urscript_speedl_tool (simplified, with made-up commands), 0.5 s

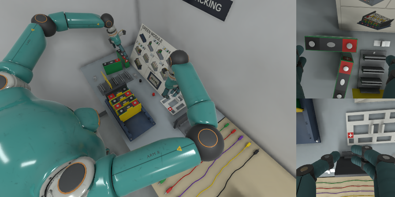R 105 583 393, 0 100 1, 81 0 58, 20, tips 0 -19 145, 12 18 147, -12 18 147. L -204 628 797, 14 98 11, 58 1 -82, 126, tips 0 83 141, 12 -82 142, -12 -81 143. Base. Camera 770, -2 84 54, 100 2 0

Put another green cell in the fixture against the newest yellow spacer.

right: speedl(in_tool([0.000, 0.000, 0.000, 0.00, 0.00, 0.00]), a=5)
right: rq_move(215)
right: set_thumb([0.000, 0.000, 0.000])
right: set_index([0.000, 0.000, 0.000])
right: set_middle([0.000, 0.000, 0.000])
left: speedl(in_tool([0.024, -0.065, 0.023, -0.01, 0.03, 0.02]), a=5)
left: rq_move(0)
left: set_thumb([0.000, 0.000, 0.000])
left: set_index([0.000, 0.000, 0.000])
left: set_middle([0.000, 0.000, 0.000])
set_base([0.000, 0.000, 0.000])
